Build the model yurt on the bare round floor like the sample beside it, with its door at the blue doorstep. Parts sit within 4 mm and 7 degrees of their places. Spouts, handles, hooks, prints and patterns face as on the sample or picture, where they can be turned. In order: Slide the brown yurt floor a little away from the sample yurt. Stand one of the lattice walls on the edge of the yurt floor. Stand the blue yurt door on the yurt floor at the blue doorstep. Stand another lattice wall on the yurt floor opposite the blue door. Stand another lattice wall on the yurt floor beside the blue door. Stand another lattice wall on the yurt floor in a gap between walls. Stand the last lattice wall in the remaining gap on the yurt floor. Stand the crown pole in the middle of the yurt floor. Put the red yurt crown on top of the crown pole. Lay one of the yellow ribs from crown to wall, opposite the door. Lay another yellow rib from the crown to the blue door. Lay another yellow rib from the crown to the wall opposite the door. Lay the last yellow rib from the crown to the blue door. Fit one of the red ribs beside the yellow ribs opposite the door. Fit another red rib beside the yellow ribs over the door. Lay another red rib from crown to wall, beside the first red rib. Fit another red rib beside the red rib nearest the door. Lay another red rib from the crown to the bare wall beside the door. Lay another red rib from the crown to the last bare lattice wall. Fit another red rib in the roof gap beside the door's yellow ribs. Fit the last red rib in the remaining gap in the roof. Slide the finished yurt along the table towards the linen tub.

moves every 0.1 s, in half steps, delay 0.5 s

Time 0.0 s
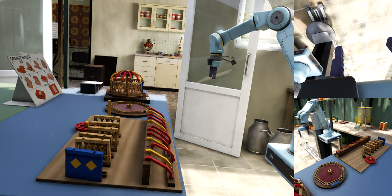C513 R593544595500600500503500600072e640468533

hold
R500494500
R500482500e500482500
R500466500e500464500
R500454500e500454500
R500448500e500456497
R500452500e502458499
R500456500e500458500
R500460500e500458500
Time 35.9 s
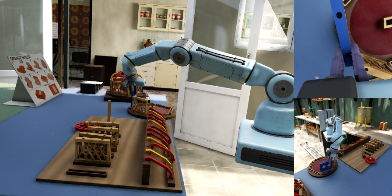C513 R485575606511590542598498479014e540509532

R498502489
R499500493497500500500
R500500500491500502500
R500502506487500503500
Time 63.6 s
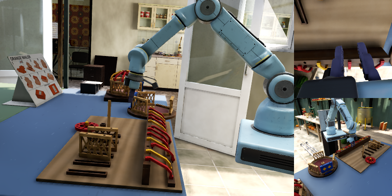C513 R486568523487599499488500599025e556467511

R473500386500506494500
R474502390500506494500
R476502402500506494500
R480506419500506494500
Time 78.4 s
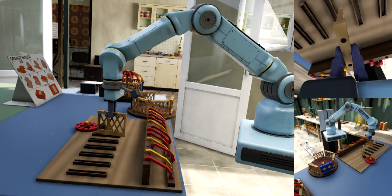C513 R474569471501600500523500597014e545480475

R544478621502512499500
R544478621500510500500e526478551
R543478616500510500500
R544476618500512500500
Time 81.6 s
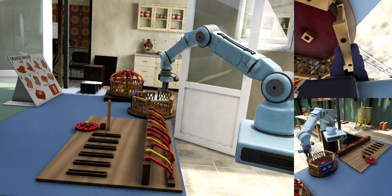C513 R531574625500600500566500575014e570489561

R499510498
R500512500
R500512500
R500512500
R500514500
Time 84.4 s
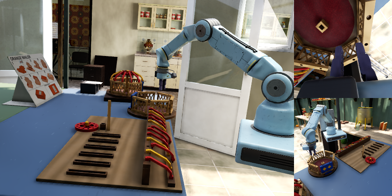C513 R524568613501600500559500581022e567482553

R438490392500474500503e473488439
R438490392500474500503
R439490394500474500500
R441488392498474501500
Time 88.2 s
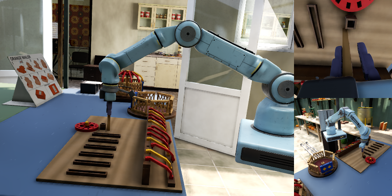C513 R466581513500600500476500597025e538492504

hold
hold
hold
hold
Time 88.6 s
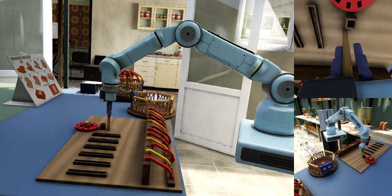C513 R466581513500600500476500597013e538492504

R500490500
R500480500
R500468500
R501462504
R513450524500504500500
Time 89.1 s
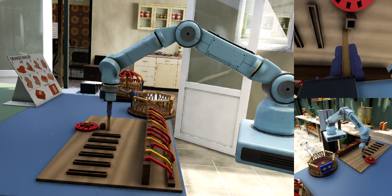C513 R466581513500600500476500597011e538492504

R526446549500508500500
R541450578499510498500
R553462600499512498500
R556472607500516500500
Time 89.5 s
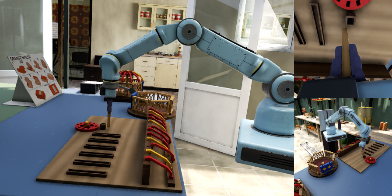C513 R466575513500600500476500597011e539488504

R558474609502516499500
R557474612502516499500
R556476610500516500500
R558478609500516500500
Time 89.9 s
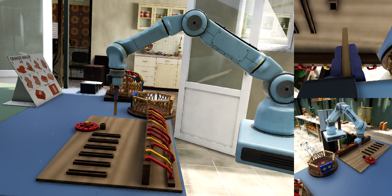C513 R472565525500600499482501598011e544481508

R556476607500514500500
R558476609500514500500
R559476610500516500500
R558478609500516500500
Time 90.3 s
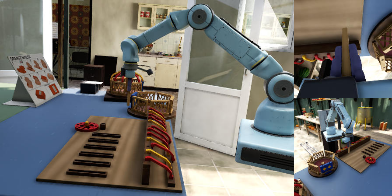C513 R485559550501600500494500600011e552474520

R556484607500516500500
R555506606500514500500
R549534596500512500500
R533560569500510500500
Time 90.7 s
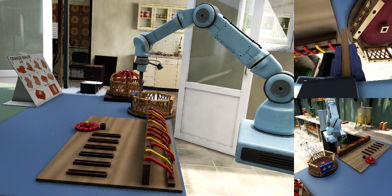C513 R497554573500600499505501600011e560471531

R521572540500506500500
R510566518
R502552506
R498534501
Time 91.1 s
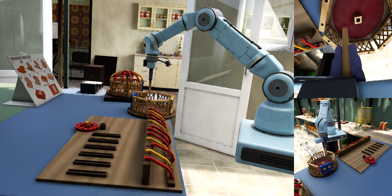C513 R510554596500600499516501599011e566473543

R500518500
hold
hold
hold
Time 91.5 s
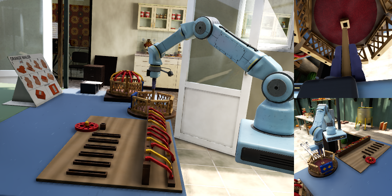C513 R514568605500600499520501598011e566481551

R499502498
R499506498502502499500
R499510498
R500512500
R500512500
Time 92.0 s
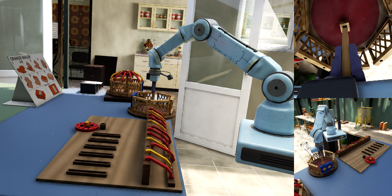C513 R514571605500600499520501598011e565483552

R500512500
R500510500
R500510500
R500512500
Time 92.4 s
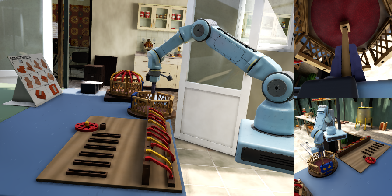C513 R514573604501600500521500598011e564484552

R500514500
R500512500
R500512500
R500512500
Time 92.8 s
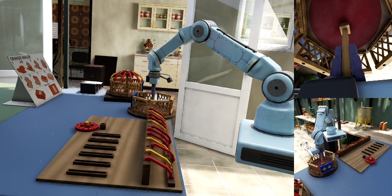C513 R514575604501600500521500598011e564485552

R500512500
R500512500
R500512500
R500516500
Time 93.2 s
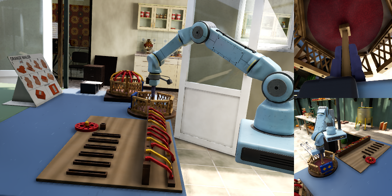C513 R514577604501600500521500598011e563486553

R500520500
R498526501
R498530501
R498502501
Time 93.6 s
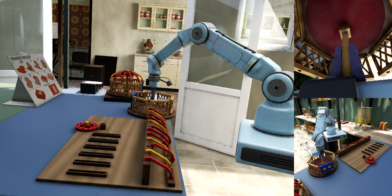C513 R514579604501600500521500598011e563487553

hold
hold
hold
hold
hold
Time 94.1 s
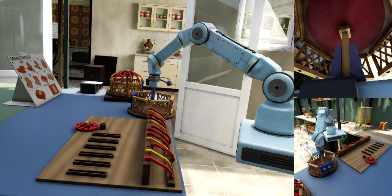C513 R514579604501600500521500598011e563488553

R500502500500500500510
R500502500500500500507
hold
hold
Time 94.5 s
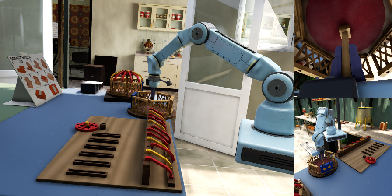C513 R514579604501600500521500598011e563488553

R500500500
hold
hold
R499492498
R499480496
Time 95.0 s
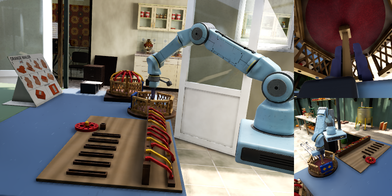C513 R514580604501600500521500598018e563488553

R499458496
R500436497
R500422500
R497420497500502500500
R482446479499518498500
R463476458499536496503
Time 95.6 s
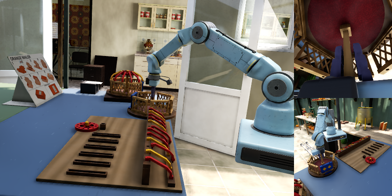C513 R514577604501600500521500598018e563487553

R448502440496550493500
R441514432496558493500
R437520428495564494500
R434522425493564492500
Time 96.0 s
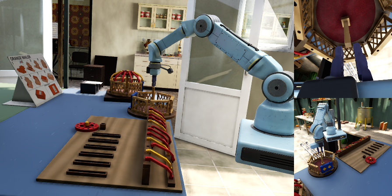C513 R513561603501600500523500597018e566479549

R437520428492562494500
R434522425493564495500
R434522425492564497503
R433522426492564497504
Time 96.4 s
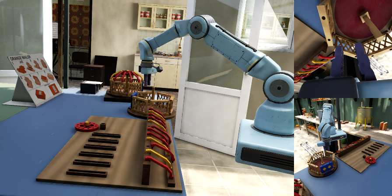C513 R502561590505600497559500581021e558481541

R434520427490564498500
R433520426492564499500
R434520427490564501500
R431522427490564501500
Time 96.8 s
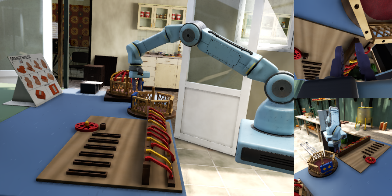C513 R488565574506599489589500545021e548489533

R433520429491562502500
R433520429493562504503
R433518429491564505500
R431520430491564505500
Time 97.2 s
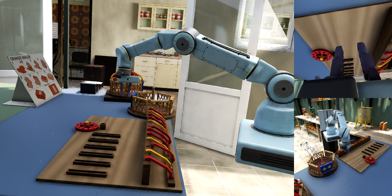C513 R473570558500598481600500498025e541498526

R433520431494562505500
R436520436495560507500
R443520444495554507500
R451520453495546507500
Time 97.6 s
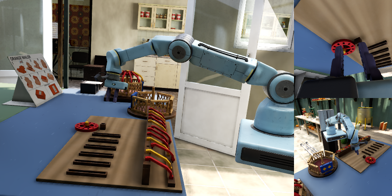C513 R458574542489597478588499453028e536505519

R463522466497534505503
R473524475498524504500
R486518491501512502500
R495512497
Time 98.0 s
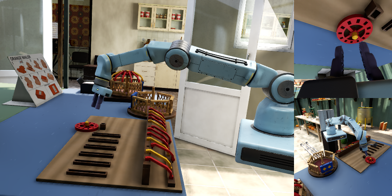C513 R444579527476595482558499418028e532512509

hold
hold
hold
R507508499
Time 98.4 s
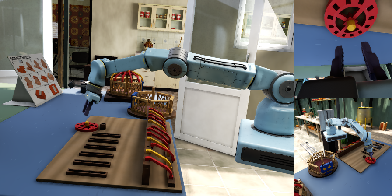C513 R437584520469594486537499407031e530519504

R515518495
R519528491
R518532493500502500500
R510532496
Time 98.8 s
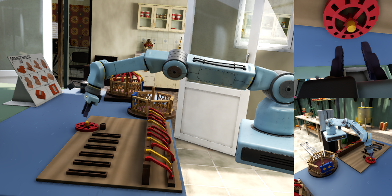C513 R437585520469594487537499407031e530521504

R502526496
R500518497
R502510499
R502504499
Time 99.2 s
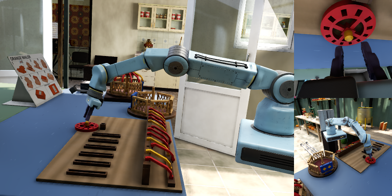C513 R440589519469594487537499407031e530517501

hold
R500500500500500500469
R500500500
hold
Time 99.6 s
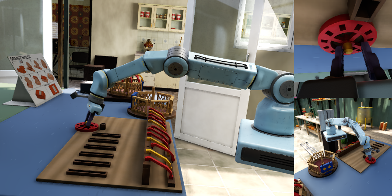C513 R441594518469594487536500407031e530518500

hold
hold
hold
hold
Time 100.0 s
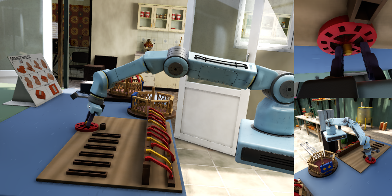C513 R441594518469594487536500407025e530518499

hold
R500488500
R503474503
R514458517500498500500
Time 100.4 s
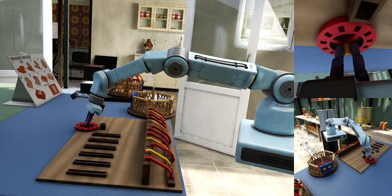C513 R441595518469594487536500407014e530518499

R529448536
R547444560500496500500
R560450575500494500500
R568458584500494500500
R570462587500496500500
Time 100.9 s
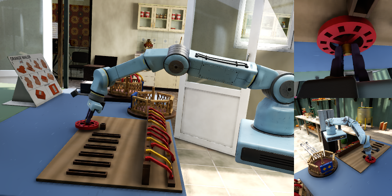C513 R442590520469594487537500407014e530514500

R570464587500496500500e530448543
R572464589500494500500
R572466589499494498500
R569466586499494498500
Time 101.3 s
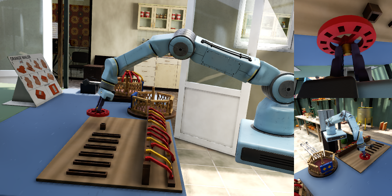C513 R452580532469594486540500408014e534501504

R569466586502494499500
R569466586502494499500
R572464589500494500500
R572464589500494500500
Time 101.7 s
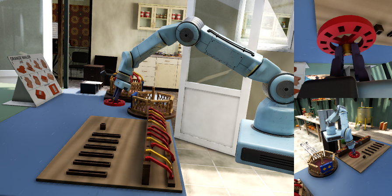C513 R468572552469594485544500410014e542488514

R569466586500494500500
R569466586500494500500
R569468586500496500500
R566470583502496499500
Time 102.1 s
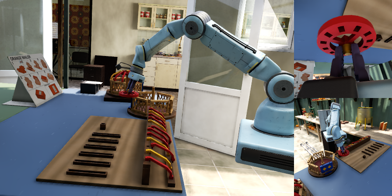C513 R483564570470594484548500412014e549481525

R557480572500494497500
R549492563
R538508547500498500500
R523520530
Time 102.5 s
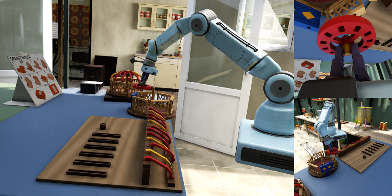C513 R500556592471594482552500415014e560477540

R509518513
R504512505
hold
R499502498
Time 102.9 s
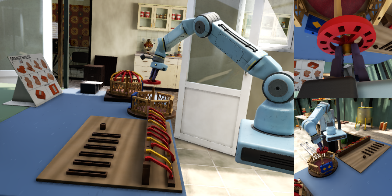C513 R511553605472594481554499416014e565478547

hold
hold
R500500500
R500504500
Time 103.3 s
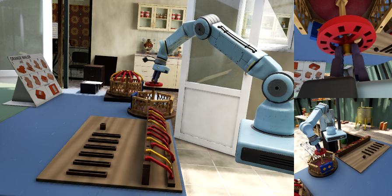C513 R513557607472594481555499416014e566480550

R501508502498498501500
R501512502
R501512502
R499510498
R500510500
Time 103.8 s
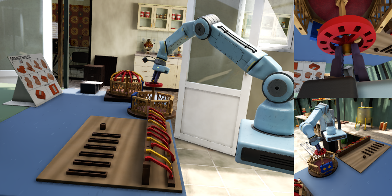C513 R513557607472594481555500416014e566480550

R500512500
R500512500
R500512500
R500514500
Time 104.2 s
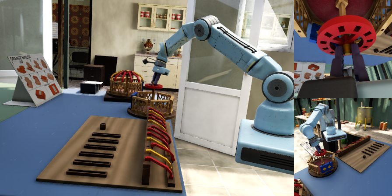C513 R513559607472594480555499417014e566481551

R500514500
R500514500
R498500501
R500500500
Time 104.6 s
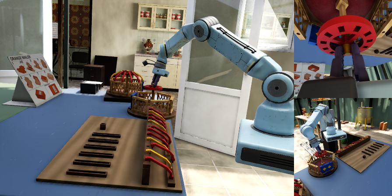C513 R513562607472594480555499417014e565482551

hold
hold
hold
hold
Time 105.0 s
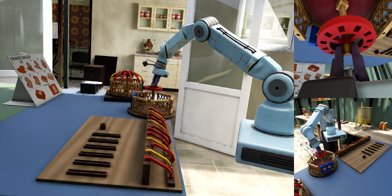C513 R513562607472594480555499417014e565483552

R500502500500500500510
R500502500500500500509
hold
hold
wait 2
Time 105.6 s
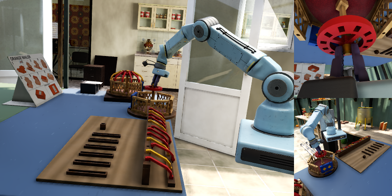C513 R513562607472594480555499417014e565482552

R498492501
R497482503
R498468504
R500458497500498500500
R503466479500480500500
R503482458500460500500
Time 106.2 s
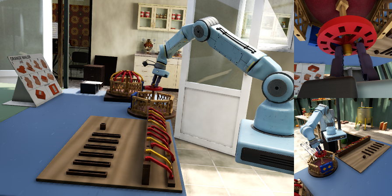C513 R513562607472594480555499417023e565483552

R504504441500446500500
R506512431500436500500
R508518427497432500500
R506520428497430500500
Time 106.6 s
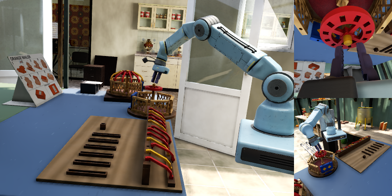C513 R513556608472594480556499417023e566480551

R506520428500430500500
R508520427500432500500
R509522431499432498500
R508522432499430498500
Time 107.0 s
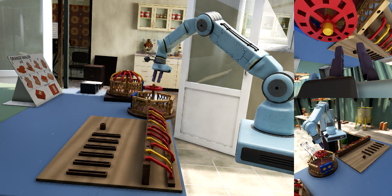C513 R514555596481594471583500444023e567476548

R508520432500432500500
R509518431500432500500
R508520432499432498500
R506520434499432498500
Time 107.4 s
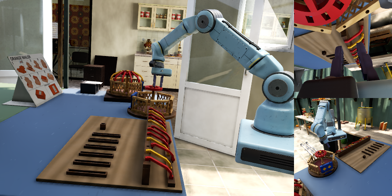C513 R515559580498594465600500492023e566474544

R507520435499432498500
R508520432499432498500
R506520437500434500500
R506520439500436500497
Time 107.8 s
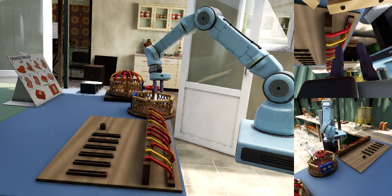C513 R517564565516593468590500543023e564472538

R505520445499444498500
R503522455500452497500
R501524465502462499500
R502524472500472500500
